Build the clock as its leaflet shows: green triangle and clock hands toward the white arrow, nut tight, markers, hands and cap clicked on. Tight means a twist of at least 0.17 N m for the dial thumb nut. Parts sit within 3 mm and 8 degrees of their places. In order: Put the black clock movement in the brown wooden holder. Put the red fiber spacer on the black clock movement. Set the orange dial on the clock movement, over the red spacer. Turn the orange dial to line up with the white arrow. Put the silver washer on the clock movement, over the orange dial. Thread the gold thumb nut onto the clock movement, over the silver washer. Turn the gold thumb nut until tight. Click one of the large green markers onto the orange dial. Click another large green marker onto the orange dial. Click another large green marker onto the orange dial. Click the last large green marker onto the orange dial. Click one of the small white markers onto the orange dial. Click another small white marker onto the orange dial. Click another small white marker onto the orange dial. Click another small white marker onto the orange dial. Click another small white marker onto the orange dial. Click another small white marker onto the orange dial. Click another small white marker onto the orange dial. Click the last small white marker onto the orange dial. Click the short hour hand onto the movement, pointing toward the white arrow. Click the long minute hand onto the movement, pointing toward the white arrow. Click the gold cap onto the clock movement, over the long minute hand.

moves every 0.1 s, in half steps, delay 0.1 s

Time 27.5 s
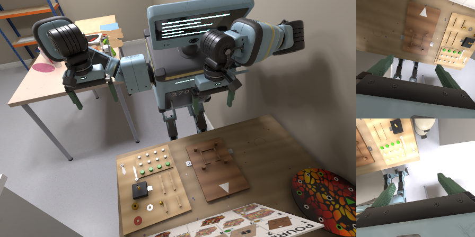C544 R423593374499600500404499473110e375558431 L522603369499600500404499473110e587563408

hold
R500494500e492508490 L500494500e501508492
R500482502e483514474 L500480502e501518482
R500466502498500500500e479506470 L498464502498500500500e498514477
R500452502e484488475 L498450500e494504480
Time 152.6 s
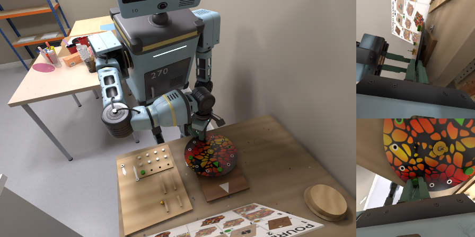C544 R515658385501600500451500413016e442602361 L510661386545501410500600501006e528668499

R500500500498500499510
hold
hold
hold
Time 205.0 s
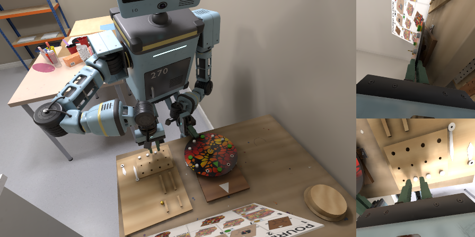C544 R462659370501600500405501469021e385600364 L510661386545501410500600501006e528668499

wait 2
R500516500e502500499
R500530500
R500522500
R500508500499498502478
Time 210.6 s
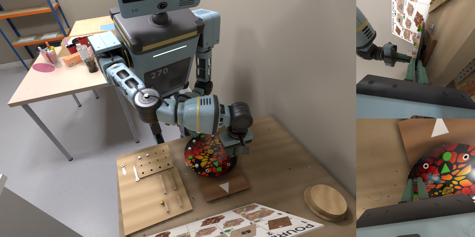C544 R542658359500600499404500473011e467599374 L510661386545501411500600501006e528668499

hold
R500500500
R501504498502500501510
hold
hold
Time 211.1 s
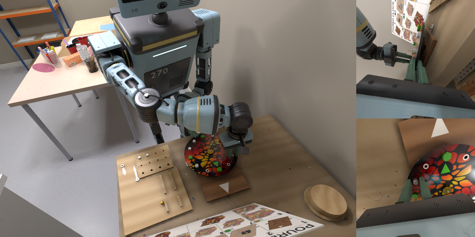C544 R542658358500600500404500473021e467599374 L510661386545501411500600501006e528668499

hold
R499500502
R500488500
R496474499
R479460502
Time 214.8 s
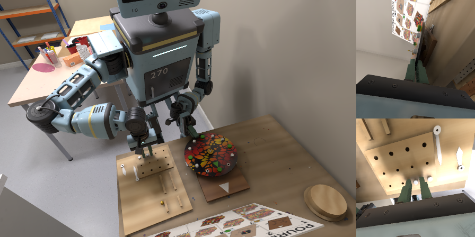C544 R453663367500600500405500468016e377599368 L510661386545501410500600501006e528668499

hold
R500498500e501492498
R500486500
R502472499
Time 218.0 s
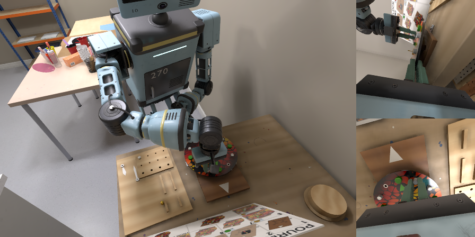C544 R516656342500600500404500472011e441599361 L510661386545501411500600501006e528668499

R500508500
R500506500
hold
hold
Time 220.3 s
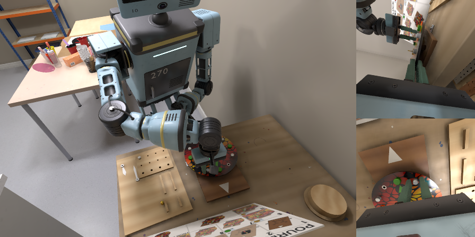C544 R516657342500600499404500472021e441600361 L510661386545501411500600501006e528668499

R477468508
R450470514
R415482524
R390494533502498501500
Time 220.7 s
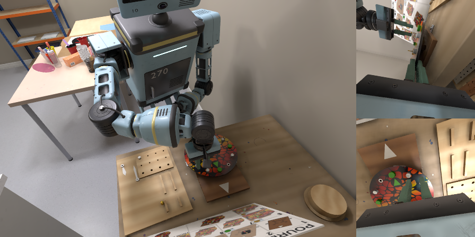C544 R508651345500600499404500472021e435597359 L510661386545501410500600501006e528668499

R376502538
R376502538502498501500
R375502539502498501500
R375500539502498501500
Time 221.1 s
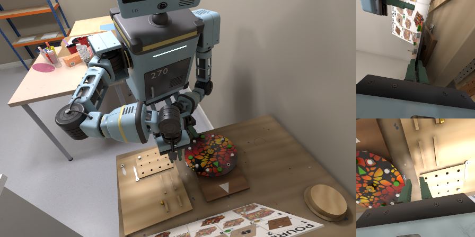C544 R482651353501600499404500471021e409597357 L510661386544501410500600501006e528668499

R376500538502498501500
R378502538
R387508535502498501500
R403514529
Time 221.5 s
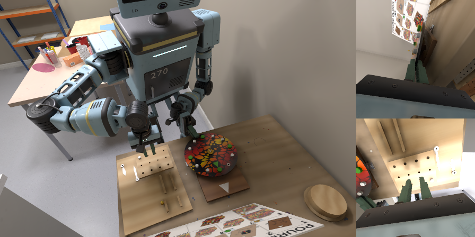C544 R456651361501600499405501470021e382596365 L510661386544501410500600501006e528668499

R440526519
R472536508
R491532502
R498520499
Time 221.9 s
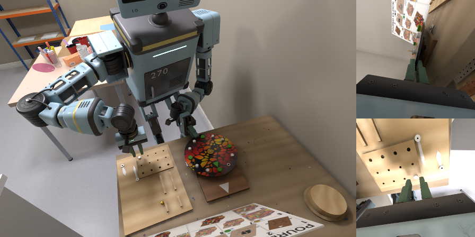C544 R444657364501600500405500469021e368595373 L510661386545501410500600501006e528668499

R500512500e502498499
R500508500e505494497
hold
hold
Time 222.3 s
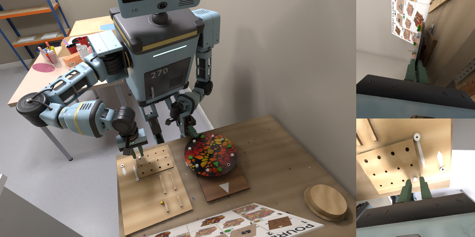C544 R444659364500600500405500469021e368595373 L510661386545501410500600501006e528668499

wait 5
R502516501
R502528501
R502522501
R500508500500500500478
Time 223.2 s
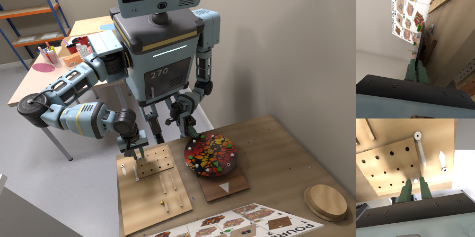C544 R445662364500600500405500469021e369596373 L510661386545501410500600501006e528668499

hold
hold
hold
R500498500
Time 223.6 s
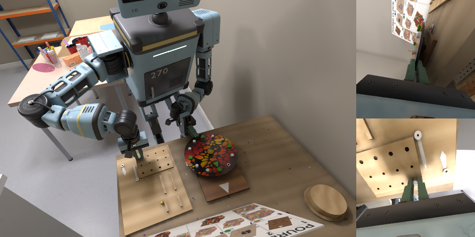C544 R445663364500600500405500469012e369596373 L510661386545501410500600501006e528668499

R500486500
R502470499
R511452497
R529444494
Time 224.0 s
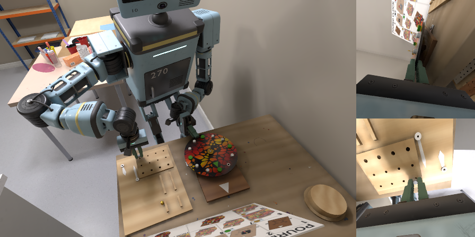C544 R445659364500600500405500469012e369595373 L510661386545501410500600501006e528668499

R569460487
R608480481
R630494479499502502500
R632498477e633510455
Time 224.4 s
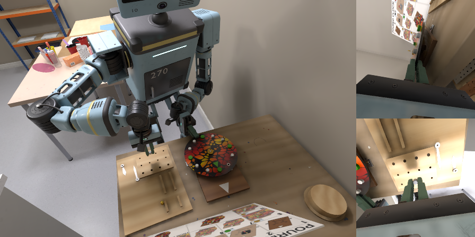C544 R462651361500600500405500469012e382596365 L510661386545501411500600501006e528668499

R632500477e631504469
R632500477499502498500
R632502477
R633502476
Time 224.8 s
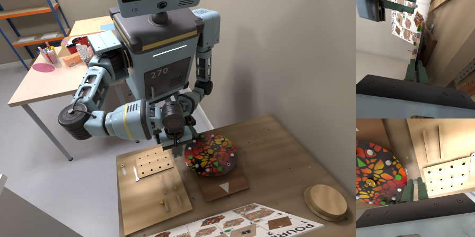C544 R491651357500600500404500471012e411597357 L510661386545501411500600501006e528668499

R633500476498502499500
R632500477
R624502477
R613502478
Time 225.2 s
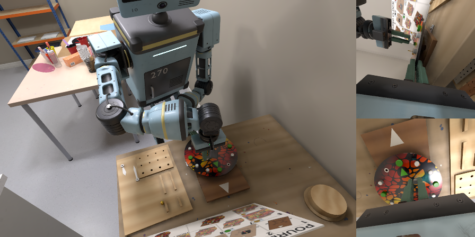C544 R520651352499600501404500472012e440597360 L510661386545501411500600501006e528668499

R589506483
R560514487
R530518490
R510518495498502499500
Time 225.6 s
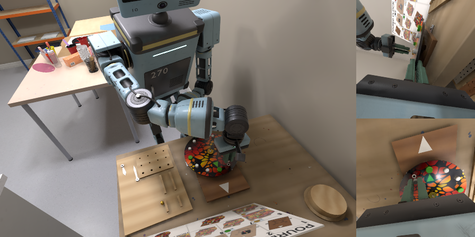C544 R537653349500600500404500472012e462596370 L510661386545501410500600501006e528668499

R501514496
R501510498
hold
hold
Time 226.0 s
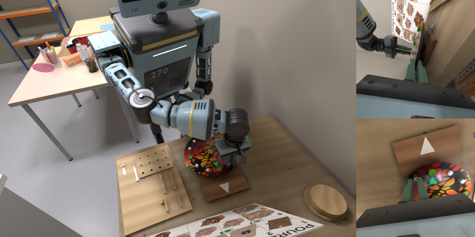C544 R537655349500600500404500473012e464597371 L510661386545501410500600501006e528668499

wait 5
R498502499
R498506499
R498508499
R500508500
R500508500
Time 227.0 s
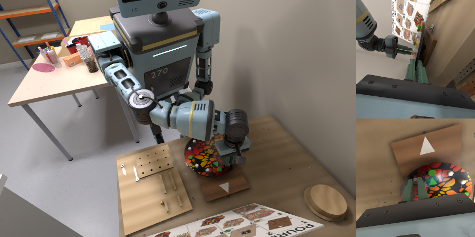C544 R537656349500600500404500473012e463598371 L510661386545501410500600501006e528668499

R500508500
hold
hold
hold
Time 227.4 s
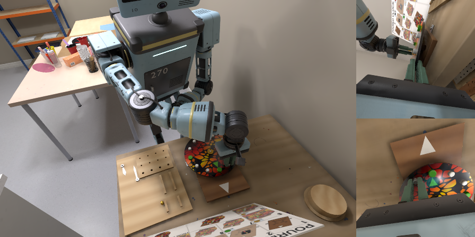C544 R537658349500600500404500473012e463598371 L510661386545501410500600501006e528668499

hold
R500510500
R500518500
R500520500
R500516500
R500506500
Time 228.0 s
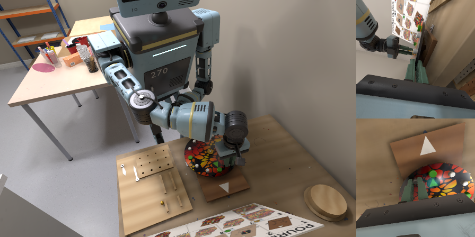C544 R537658349500600499404500473011e464598372 L510661386545501410500600501006e528668499

R500496500
R500494500
R500494500
hold
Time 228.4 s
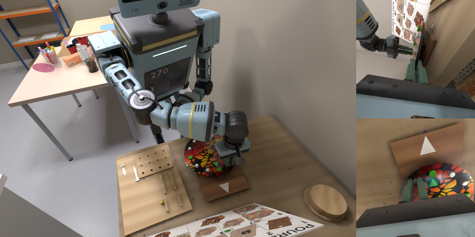C544 R537658349500600500404500473011e463598371 L510661386545501411500600501006e528668499

hold
hold
R500502500
R500504500500500500510
R500504500
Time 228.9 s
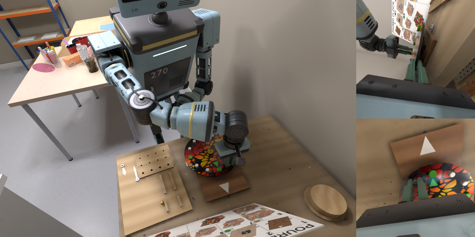C544 R537658349500600500404500473012e463598371 L510661386545501411500600501006e528668499

hold
hold
R500500500
R500488500
R496474501
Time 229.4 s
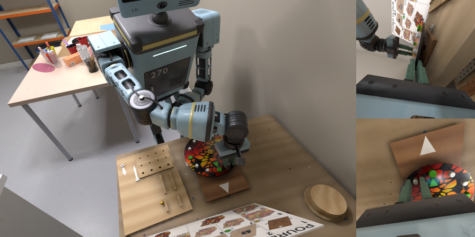C544 R537658349500600500404500473021e463598371 L510661386545501410500600501006e528668499

R475468501500496500500
R447472503500492500500
R417482504500488500500
R393494507502484501500
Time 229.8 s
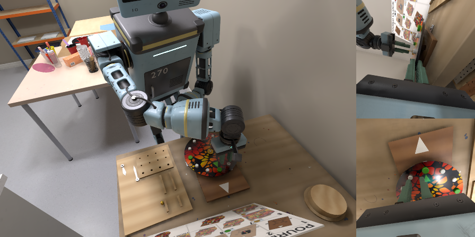C544 R531652349500600499405500470021e456596367 L510661386544501410500600501006e528668499

R379502507502482501500
R374502508502482501500
R372502509502482501500
R372502509502482501503
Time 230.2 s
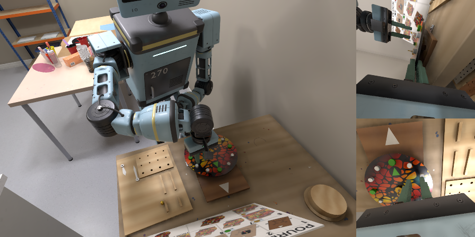C544 R507651351501600499409500458021e430597358 L510661386545501410500600501006e528668499

R374502510502482501500
R374500510502482501500
R374500508502482501500
R374502508501482502500
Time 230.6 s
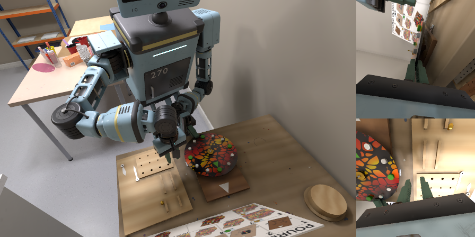C544 R479651353501600499416500446024e402596358 L510661386545501410500600501006e528668499

R372502507501482502500
R374502508502482501500
R374502508500482500500
R376502508500482500500
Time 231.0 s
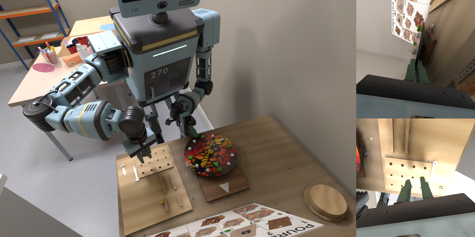C544 R452651355501600500424500435024e376594368 L510661386545501410500600501006e528668499

R395510508500484500500
R419524507501488502500
R451536504501492502500
R477540499
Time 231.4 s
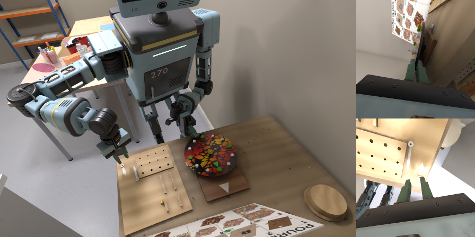C544 R429654356501600499432500427024e357589382 L510661386545501410500600501006e528668499

R494532498
R498520499
R500512500
R500508500
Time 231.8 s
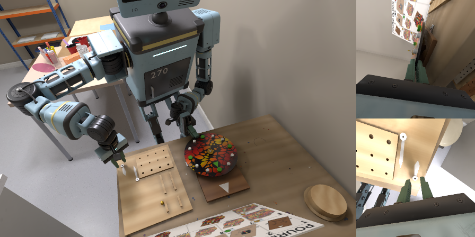C544 R426660356500600500433500426024e356590384 L510661386545501410500600501006e528668499

hold
hold
hold
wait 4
R502512501500498500500
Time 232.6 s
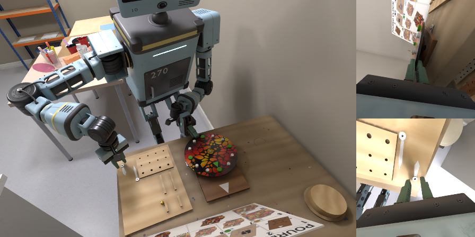C544 R426661356500600500433500426024e356590384 L510661386545501410500600501006e528668499

R504522501
R504520501
R502514501
R500512500
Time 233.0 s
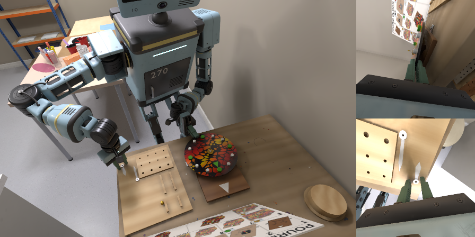C544 R427665357500600500433500425024e357591383 L510661386545501410500600501006e528668499

R500510500
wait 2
R500500500
R500498500
hold
R500498500500500500475
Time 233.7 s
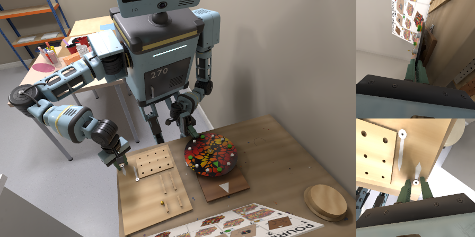C544 R427666357500600500433500425024e357592383 L510661386545501410500600501006e528668499

hold
hold
hold
R501498498
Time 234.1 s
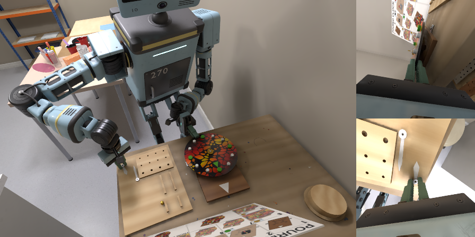C544 R427665357500600500433500425012e357592383 L510661386545501410500600501006e528668499

R501486498
R500470500
R500450500
R502434499
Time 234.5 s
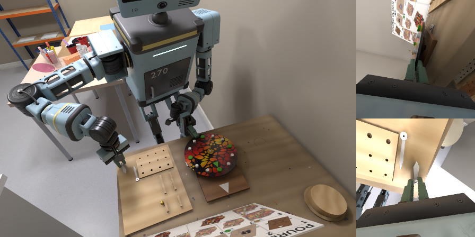C544 R427661357500600500433500425012e356591383 L510661386545501410500600501006e528668499

R518428501
R541434504500502500500
R582458506500504500500e557502444
R615484508500506500500
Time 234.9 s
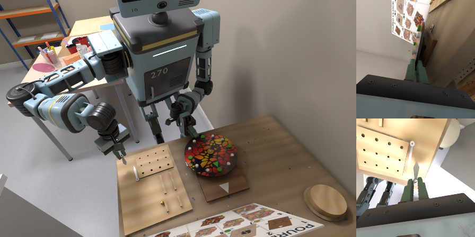C544 R433646357501600499432500426012e358589381 L510661386545501411500600501006e528668499

R631498508500506500500
R633500511500506500500
R633500511500508500500
R633500511500508500500e629510453
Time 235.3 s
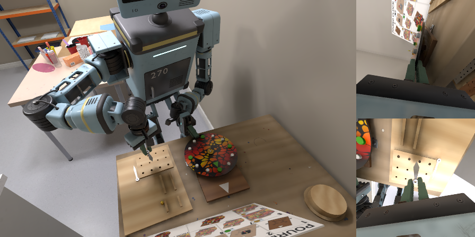C544 R461645359500600500429500429012e381593365 L510661386545501411500600501006e528668499

R633500511501506498500e634504465
R633500511499506498500
R633502511499506498500
R631500510498506499500
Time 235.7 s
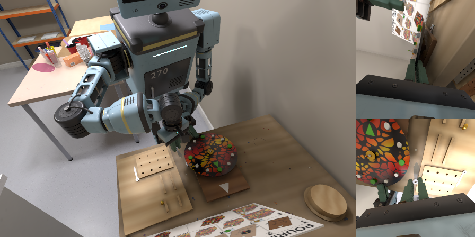C544 R490645362500600500425500433012e410594357 L510661386545501411500600501006e528668499

R627500509500506500500
R619502509499506498500
R588508506499506498500
R556514502
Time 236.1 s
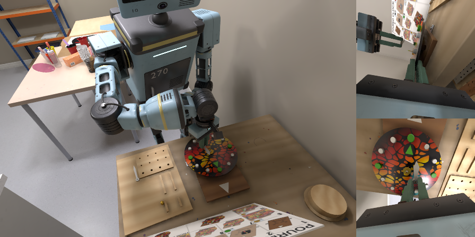C544 R516646364500600500422500437012e437595359 L510661386545501411500600501006e528668499

R525518499
R507516498
R501512498
R501508498
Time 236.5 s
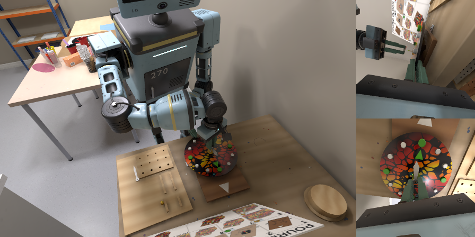C544 R521649364501600500422500438012e444596361 L510661386545501411500600501006e528668499

hold
hold
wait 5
R498506501500512500500
R496512501500522500500
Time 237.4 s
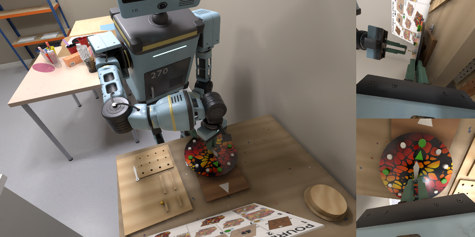C544 R521650364501600500422500438012e444597361 L510661386545501411500600501006e528668499

R496516501500516500500
R500516500
R500514500
R500512500
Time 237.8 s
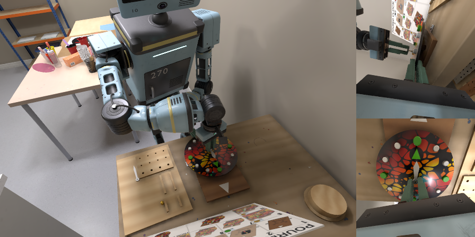C544 R521653364501600500416500446012e444599361 L510661386545501411500600501006e528668499

R500510500
R500508500
hold
hold
